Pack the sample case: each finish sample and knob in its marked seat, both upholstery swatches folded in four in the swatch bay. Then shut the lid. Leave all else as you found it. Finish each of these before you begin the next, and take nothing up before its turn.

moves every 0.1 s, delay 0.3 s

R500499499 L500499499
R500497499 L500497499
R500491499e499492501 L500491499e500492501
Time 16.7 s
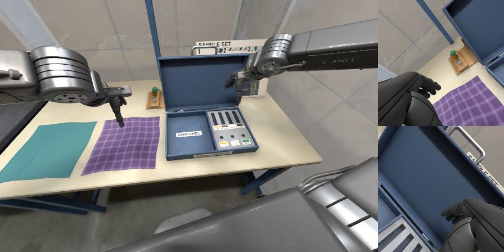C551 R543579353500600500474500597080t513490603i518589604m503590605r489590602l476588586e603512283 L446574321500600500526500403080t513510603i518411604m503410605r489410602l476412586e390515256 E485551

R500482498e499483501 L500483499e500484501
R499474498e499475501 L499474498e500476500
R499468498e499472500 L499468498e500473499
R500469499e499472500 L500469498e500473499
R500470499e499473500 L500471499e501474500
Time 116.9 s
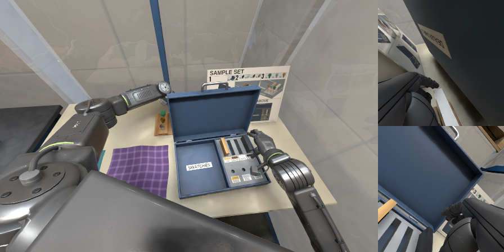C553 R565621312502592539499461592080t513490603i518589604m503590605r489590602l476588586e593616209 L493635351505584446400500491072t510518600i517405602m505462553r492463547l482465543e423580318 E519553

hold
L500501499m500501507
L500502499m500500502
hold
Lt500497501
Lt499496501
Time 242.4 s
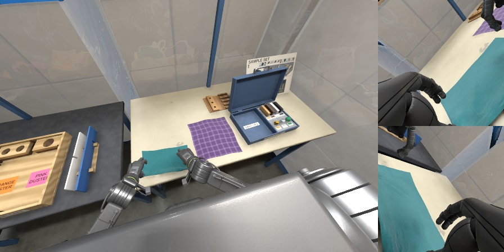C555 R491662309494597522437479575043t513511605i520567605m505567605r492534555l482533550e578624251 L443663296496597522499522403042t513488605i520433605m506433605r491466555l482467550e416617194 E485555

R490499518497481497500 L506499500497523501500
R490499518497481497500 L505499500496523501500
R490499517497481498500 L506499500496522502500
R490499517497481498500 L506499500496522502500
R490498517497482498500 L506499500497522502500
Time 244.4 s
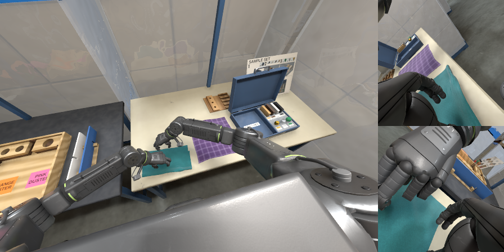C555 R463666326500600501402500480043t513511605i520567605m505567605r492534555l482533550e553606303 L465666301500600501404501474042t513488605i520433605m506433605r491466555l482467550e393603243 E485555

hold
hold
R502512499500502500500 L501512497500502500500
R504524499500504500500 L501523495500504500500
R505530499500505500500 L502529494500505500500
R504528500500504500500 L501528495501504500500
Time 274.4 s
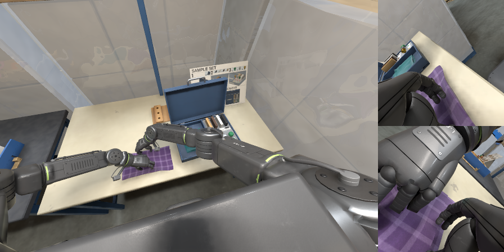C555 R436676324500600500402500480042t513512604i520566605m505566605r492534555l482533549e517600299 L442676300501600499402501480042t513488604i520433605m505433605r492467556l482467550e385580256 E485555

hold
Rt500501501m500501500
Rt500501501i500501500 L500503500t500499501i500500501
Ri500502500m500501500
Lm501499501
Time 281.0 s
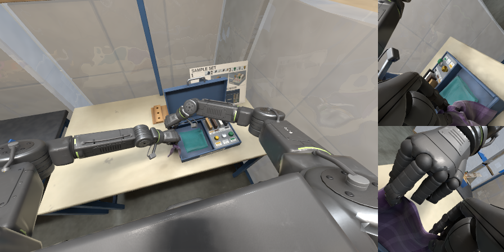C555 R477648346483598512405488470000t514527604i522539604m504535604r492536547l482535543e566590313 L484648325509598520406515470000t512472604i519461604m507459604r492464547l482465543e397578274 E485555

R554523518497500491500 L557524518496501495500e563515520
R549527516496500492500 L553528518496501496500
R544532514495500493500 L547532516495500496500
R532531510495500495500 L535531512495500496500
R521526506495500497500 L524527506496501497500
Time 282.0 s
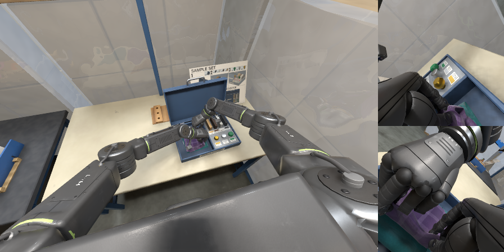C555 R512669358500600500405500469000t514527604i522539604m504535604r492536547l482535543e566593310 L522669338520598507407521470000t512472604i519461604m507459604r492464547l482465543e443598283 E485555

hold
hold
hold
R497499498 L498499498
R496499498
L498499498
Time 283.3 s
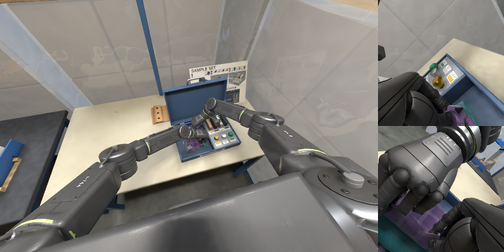C555 R512669358500600500405500469000t514527604i522539604m504535604r492536547l482535543e566593310 L522670338520598507407521470000t512472604i519461604m507459604r492464547l482465543e444600282 E485555

R499497499t499491502i499517500m501517501l500499502 L499497498t500511501i500484499m499487501l500501504
R499495499501500500500t499495501i499509500m500508501l500500501 L499496499t500506500i499491498m499494500l500500503
R499485498503500501500m500502500l500500501 L500492499t500502500i499497499r500500502
R499474497506501502500 L500486498
R499465497508506504500l500500501e536484496 L498476497500499500500
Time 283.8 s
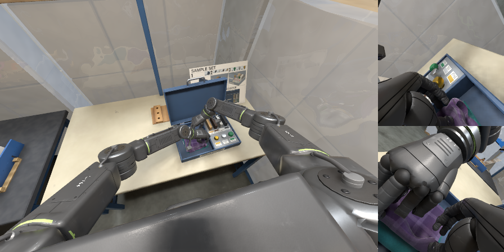C555 R512669358500600500405500469022t513522604i521555605m505557605r492534554l482533547e566593310 L521669338520598507407521470022t513478604i521445606m506443605r492466554l482467549e443600282 E485555

R498462496509511506500l500500501 L495470496
R496468496507517507500l500500501 L485469494500496500500
R495475496504520508500l500500501 L475473490500494500500e461472509
R496479497502522508500 L466479487500491501500e456474504
R498477498501523508500l500500501 L461485485500490501500
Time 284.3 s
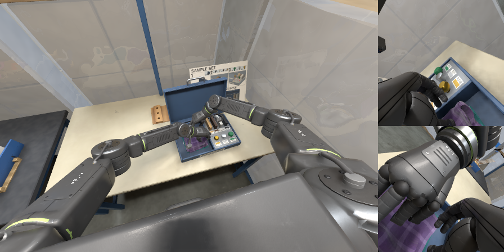C555 R511658358497600509403499475027t512520605i520559605m505559605r492534555l482533548e578588309 L521663338520598507407521469026t513481604i520442605m505441605r492466555l482467550e438595285 E485555

R501473500502523508500 L460489484501489501500
R503469501502523508500 L460490484501488501500
R505466503502522508500 L460491486501487501500
R505465503502522508500 L459492488502486501500
R506465503502523507500 L459493490502486501500
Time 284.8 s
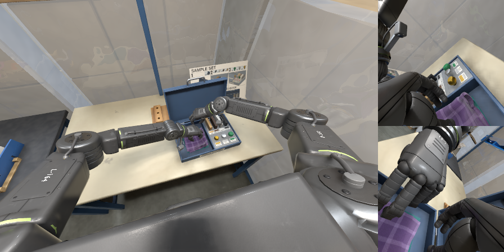C555 R510648358490598516401489507027t512520605i520559605m505559605r492534555l482533550e590583304 L507654333517598510411520458026t513480604i520442605m505441605r492466555l482467550e420587284 E485555

R505466503501523507500 L460494491502485502500
R505466503501523507500 L462494491502485502500
R505466503502523508500 L463494491502485502500
R506465504502523508500 L464495492502485502500
R506464504502523508500 L464495492501485502500
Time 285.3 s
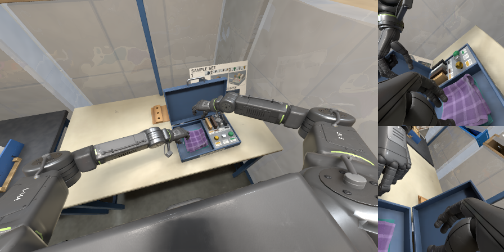C555 R513633360486596523410478538027t512520605i520559605m505559605r492534555l482533550e599578300 L490651329513598516421520441026t513480604i520442605m505441605r492466555l482467550e404593271 E485555

R506464504502523508500 L463495492501485502500
R505465504502523508500 L463495492502486502500
R505465504502523507500 L463495492502486502500
R504465506502523507500 L464495492502485501500e485497476
R501465515502523507500 L464494492502485501500
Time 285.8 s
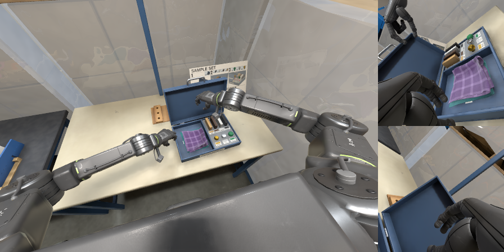C555 R516618363484594530431468565027t512520605i520559605m505559605r492534555l482533550e602579296 L474648326506598520436519426026t513480604i520442605m505441605r492466555l482467550e395596258 E485555

R498466526502522507500e479505518 L464494492502485502500
R491472541502517505500e470505526 L465495493502486502500
R485478553502512504500 L467495494501486502500
R481487559501507502500 L472496494501488501500
R481492559 L476497495501490501500
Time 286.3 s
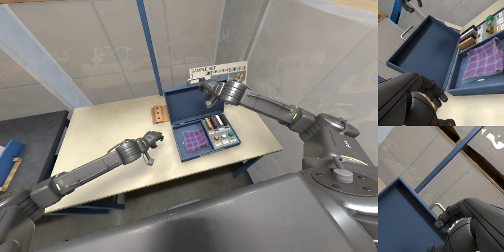C555 R517604369486592538461460583027t512520605i520559605m505559605r492534555l482533550e599582298 L458646324499597524453520414026t513480604i520442605m505441605r492466555l482467550e389596248 E485555

R484495548 L483498495501493501500
R488497535 L489498496
R493498520 L495498497501498501500
hold
hold
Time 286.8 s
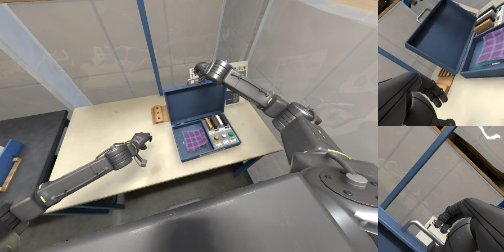C555 R511597392487591540472458587027t512520605i520559605m505559605r492534555l482533550e583582310 L446645321493597524468521408026t513480604i520442605m505441605r492466555l482467550e385594240 E485555

hold
hold
hold
hold
R501500499 L501500500
hold
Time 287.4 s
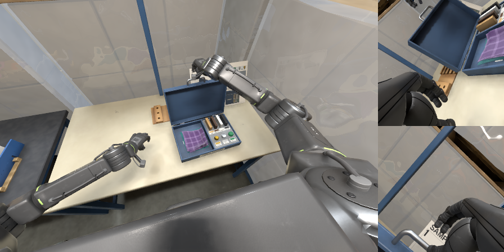C555 R509597398487591540472458586027t512520605i520559605m505559605r492534555l482533550e578582312 L445644321492596525470522407026t513480604i520442605m505441605r492466555l482467550e385594239 E485555

hold
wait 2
R500508502500501500500t500504500i500496500m500496500
R500516506t501511498i500495499m500496499
R499521508500501500500t500502500i500499500m500499500
R499520509t501506499i500497500m500498500
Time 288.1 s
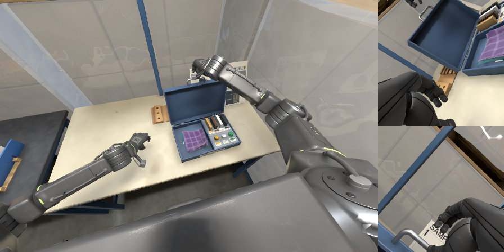C555 R509597398487591540472458586026t512520605i520559605m505559605r492534555l482533550e579582312 L445645321492596525470522407026t513480604i520442605m505441605r492466555l482467550e385594239 E485555

R499518507t502516495i499491498m500492498r500500498l501500498
R499515505t500501500i500499500m500499500r500500501l501500500
R499510503t499494502m500501501r500500501
Rt499490503
Rt500494501
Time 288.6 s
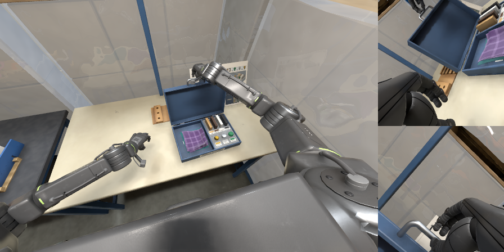C555 R509606401487591540473458587006t513532602i519550604m505551604r492534554l482533549e576585312 L445645321492596525470522407026t513480604i520442605m505441605r492466555l482467550e385594239 E485555

Rt500498500
hold
Rt500501500
hold
hold
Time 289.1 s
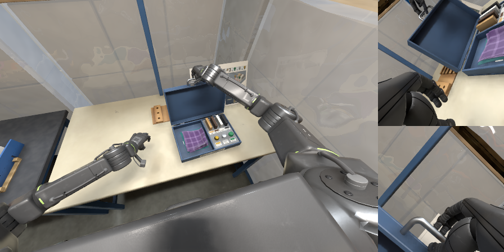C555 R508608402488591540473458587018t512523605i520555605m505554605r492534556l482533550e574586312 L445645321492597525470522407026t513480604i520442605m505441605r492466555l482467550e385594239 E485555

R500498499
Re500497502
hold
hold
R501499498500501500500
hold
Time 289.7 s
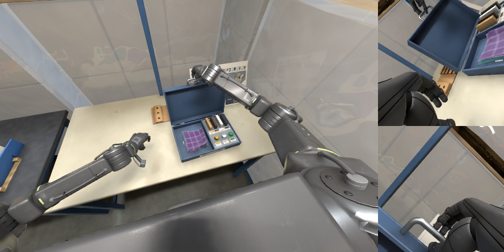C555 R508608402488591540473458587018t513524605i520555605m505554605r492534556l482533550e575585312 L445645321492596525470522407026t513480604i520442605m505441605r492466555l482467550e385594239 E485555

hold
R503497491500499500500t500506500i500496500m500495500
R505495483501498499500
R508493474501497499500t500506500i500496500m500495500
R510492468501497499500t500506500i500501500m500500499
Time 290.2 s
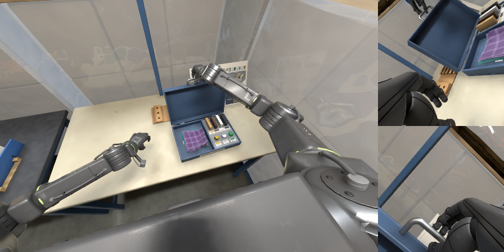C555 R508607402488591540474458587018t513524605i520555605m505554605r492534556l482533550e575585312 L445644321492596525470522407026t513480604i520442605m505441605r492466555l482467550e385594239 E485555

R512492462501496499500t500505500i500501500
R513493458501496498500t500506500
R515495453501495498500t500503498i500497499m500497499e534493480
R516498449501495498500t501507497i499494499m500494498r500500498l500500499e536491477
R517502445501494498500l500500498
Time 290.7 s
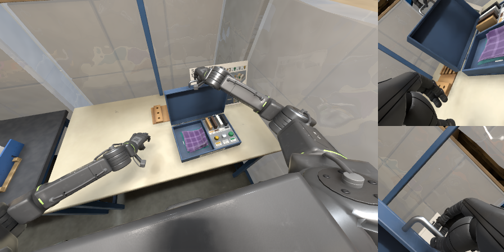C555 R511605392488590541470457585008t513532605i520553606m505553605r492534556l482533550e584585308 L445644321492596525470522407026t513480604i520442605m505441605r492466555l482467550e385594239 E485555

R518506442501494497500r500500497
R518511441501493497500m500497499l500500498
R518516440501493497500r500500498l500500498
R518522440501493497500t500508497i500497499r500500498
R518527441501493497500
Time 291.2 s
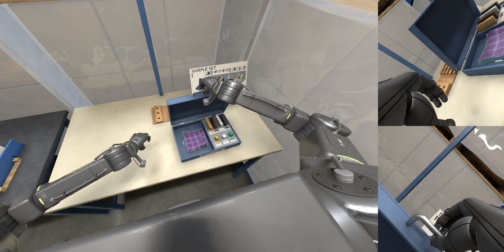C555 R518605370487590543462456581005t513533605i520552606m505551605r492534554l482533548e599583297 L445645321492596525470522407026t513480604i520442605m505441605r492466555l482467550e385594239 E485555

R517532443501493497500m500498500r500500498l500500498
R516536445501493497500
R515541449501494497500
R514544453501494497500t499506498i499496499r500501499l500501499e510494481
R512547458e507501485
